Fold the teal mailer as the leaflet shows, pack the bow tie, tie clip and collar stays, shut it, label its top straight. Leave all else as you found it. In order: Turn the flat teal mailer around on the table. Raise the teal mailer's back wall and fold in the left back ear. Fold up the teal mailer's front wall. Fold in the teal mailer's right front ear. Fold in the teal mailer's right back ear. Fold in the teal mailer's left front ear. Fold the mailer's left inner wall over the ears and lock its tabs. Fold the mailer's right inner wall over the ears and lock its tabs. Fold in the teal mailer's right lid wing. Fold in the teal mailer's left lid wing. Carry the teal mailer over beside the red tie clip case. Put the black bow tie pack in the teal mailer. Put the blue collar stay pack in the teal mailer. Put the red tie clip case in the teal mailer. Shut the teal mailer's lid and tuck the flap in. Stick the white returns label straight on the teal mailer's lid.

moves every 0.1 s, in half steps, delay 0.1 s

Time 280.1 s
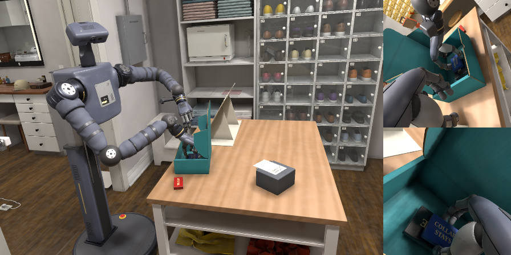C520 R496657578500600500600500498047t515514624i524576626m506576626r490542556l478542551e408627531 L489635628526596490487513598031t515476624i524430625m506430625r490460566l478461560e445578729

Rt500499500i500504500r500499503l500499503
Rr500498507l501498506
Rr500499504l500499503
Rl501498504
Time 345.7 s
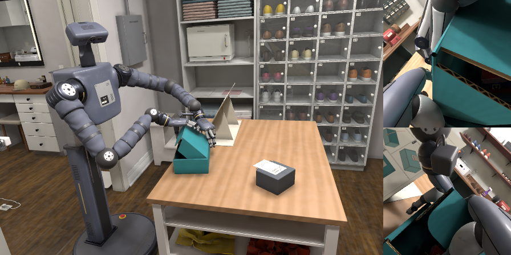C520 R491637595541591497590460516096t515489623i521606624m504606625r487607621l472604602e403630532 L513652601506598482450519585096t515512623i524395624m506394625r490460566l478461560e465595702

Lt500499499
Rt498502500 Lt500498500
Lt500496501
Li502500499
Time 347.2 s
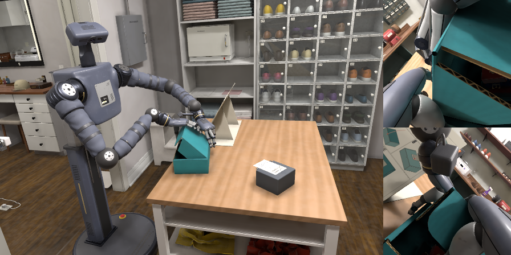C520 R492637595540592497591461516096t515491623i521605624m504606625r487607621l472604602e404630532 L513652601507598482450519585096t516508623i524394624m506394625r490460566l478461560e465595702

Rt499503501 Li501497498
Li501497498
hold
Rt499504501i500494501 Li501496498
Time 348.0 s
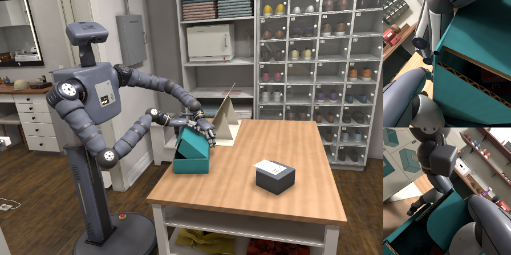C520 R492637596541591497590460516096t516490623i521604625m504606625r487607621l472604602e404630532 L513652601506598482451519585096t516508623i524392624m506394625r490460566l478461560e465595702

Rt499507503i500498501m500494500r500493500l500496502
R496506498500498506500t499506502i500499500m500488500r500487500l500491505
R492508497t499505501i500501500m500488500r500488500
R494508498500500506500t500510502i500494502m500501500r500498500l500498501
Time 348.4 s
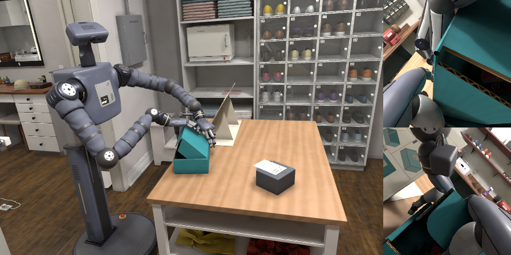C520 R491637595540592497591461517096t516491624i521606624m504601625r487597621l472599605e404630532 L513652601506598482451519585096t515508623i524392623m506394625r490460566l478461560e465595702

R492510497499500508500t499522503i500487504m500498501r500503500
R492510495499500510500t499533502i500480504m500493501
R492512495499500510500t499531501i500478505m501489501r501498501
R492514495499500512500r501495501 Lt500503500i501497498
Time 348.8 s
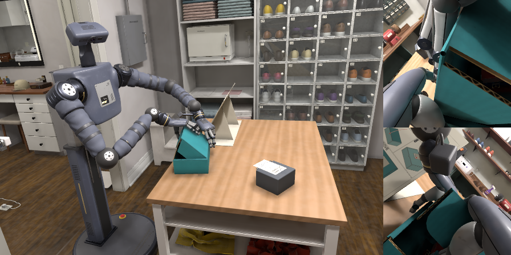C520 R491638595537593497592464517082t516508626i521606624m504603625r487599621l472596607e404630532 L513652601507598482451519585096t515508623i524392623m506394625r490460566l478461560e465595702

R490516495499500514500i500478505r500494501 Lt500504500i501497498
R490518495499500516500i500477505r500494501 Li501497498
R488520495499500518500t497513499 Lt500501500i501497498
R488522495499500518500i500476505
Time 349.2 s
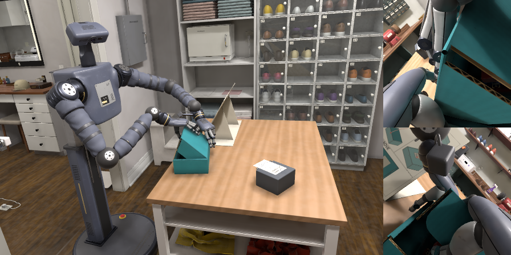C520 R490638595535594498593466517077t517513626i521607624m504604625r487598622l472596607e404630532 L513652602507598481451519585096t515512623i524392623m506394625r490460566l478461560e465595702

R490524495500500520500
R490524495500500520500 Lt500501500
R490526495498500522500 Li500497498
R490528495498500524500t499515500i500479506m500489502r500495501
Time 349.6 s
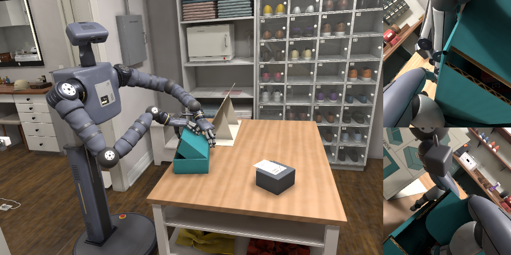C520 R490638595532595499593468516079t517513626i520609623m504605624r487600621l472596606e404630532 L513652602507598482451519585096t515512623i524392623m506394625r490460566l478461560e465595702

R490528495498500524500
Lt500499500i501497498
Li501497498
Li501497498
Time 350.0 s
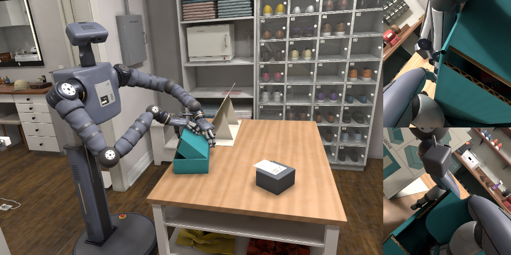C520 R489638595530595499594471516081t518513627i520610622m503607624r487602621l472597606e405629533 L513652602507598481451519585096t515513623i524392623m506394625r490460566l478461560e465595702

Li501497498
R494528496t499511500i500485505m501491502r501496501l500501499 Lt501498501
R496524496t500503500i500497501m500498500r500499500l500501500
R498520496t500499500i500499500m500501500r500501500
R504514496499500516500t500498501i500499501m500501501r500502500l500503499
R510508497t499499501m500500501r500503501l500503498
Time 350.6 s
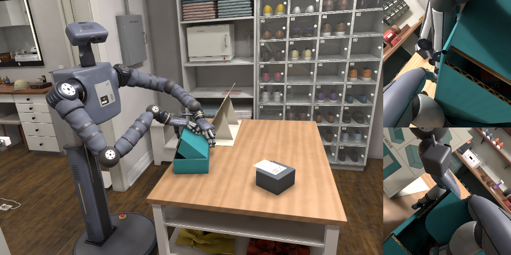C520 R489638595528596499595472517087t519509627i520613621m503609623r487603620l472597606e406629533 L513652602507598481451520585096t515512623i523392623m506394625r490460566l478461560e464595702

R512504497r500501501l500503498e520486504 Lt501500500i502498498
R512500499r500502500e522484504
R510498499499500512500t499505501i500496502m500498501r500501500
R508498501501500514500t499506501 L498502498
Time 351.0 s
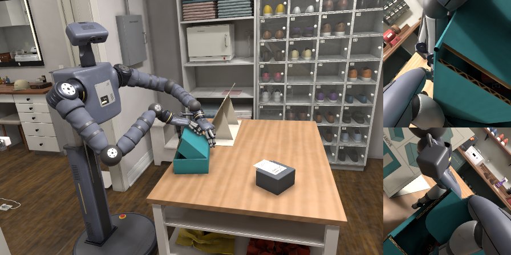C520 R491637595525597498596476517093t518504627i520612621m503610624r487606621l473597606e408627533 L513652602506598481451520585096t515512623i524392624m506394625r490460566l478461560e465595702

R508498501501502516500t500507501
R508500501501500516500t500508501i501496502m501498500
R508502501501500516500t500509501i501495502 Li501496498
R506504500499500518500 Lt501501499
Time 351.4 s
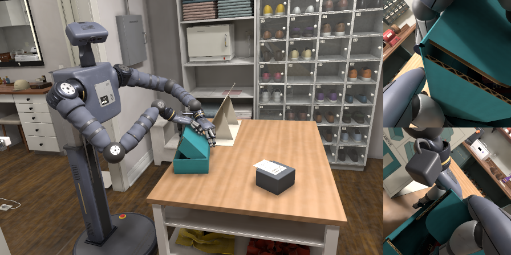C520 R491636595517599500597484517092t517504627i519612621m503610624r487607621l473597606e412625535 L513651602506598481451519585096t515512623i525393624m506394625r490460566l478461560e465594702

R504504500499500518500t500509501
R502506502501500518500i501494503 Li500495497
R502510502500500520500t501509501i501493503m501496502 Li499499500
R500512502500500520500t501510501i501492504 Li499501500
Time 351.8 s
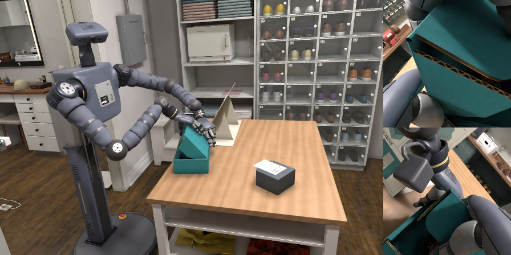C520 R492635595509600500598491516092t517505627i519614621m503611623r486607621l473597606e415623536 L513651602506598481451519585096t515513622i525393624m506394625r490460566l478461560e465594702

R500512502498500520500i502491503 Lt500502499
R500512500498500520500i502493503 Li500502501
R500514500500498520500i502492503 Lt501502499
R500516500501498516500m501496501
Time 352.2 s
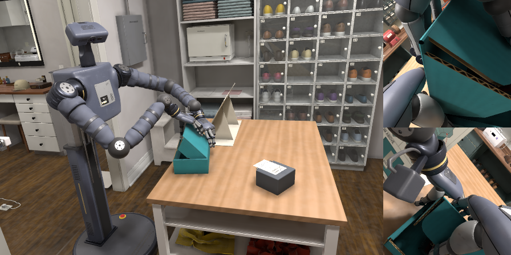C520 R491634595501600501599499516088t518508628i519612621m503610624r487607621l473597606e417621538 L513652602506598481451520585096t514515621i524394624m506394625r490460566l478461560e464594702

Rt499507500i502492503m501496502
R498518500i502492503 Li500503501
Rt499506500
Ri502491503
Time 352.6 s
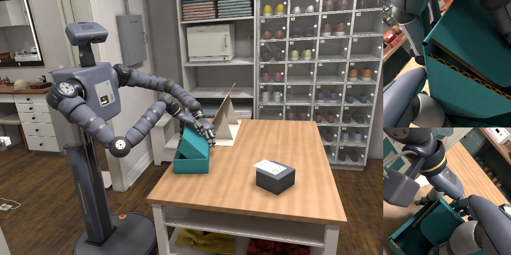C520 R491634595498600502599502516086t519509628i519611622m503610624r487607621l473598606e418621538 L513652602507598480451520585096t515517620i523393624m506394625r490460566l478461560e464595702

R498518500497498512500t498505500m502496502 Lt501500500i501502501
hold
Rt498505500i502489504
Rt498504500i502487504 Li501503501
Ri502486505
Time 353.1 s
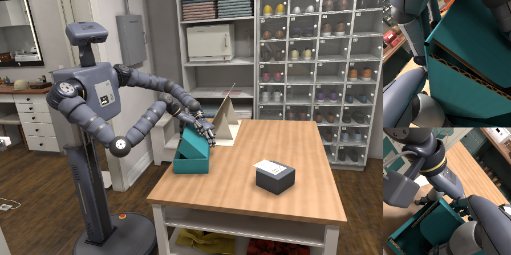C520 R492634595497600501599502516086t519509627i520611622m503609624r487607621l473598606e418620538 L513652602507598480451521585096t515517620i524393624m506394625r490460566l478461560e464595702

Rt497504501i502485505m501496501 Li501503501
Li501503501
Ri502487504
Rm501500500 Lt500499500
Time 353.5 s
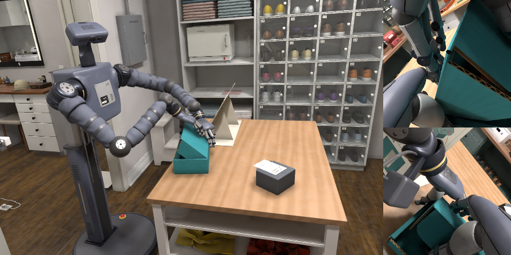C520 R491635595496600501599503516085t518506627i521606624m504606625r487607621l473598606e418620539 L513652602507598480451521585096t515518620i524394624m506394625r490460566l478461560e464595702

Rt498507501
Rm500501500
Ri501490503m500501500
Rm500502500
Rt498507501 Lt500499501i501501500
Rm500502500
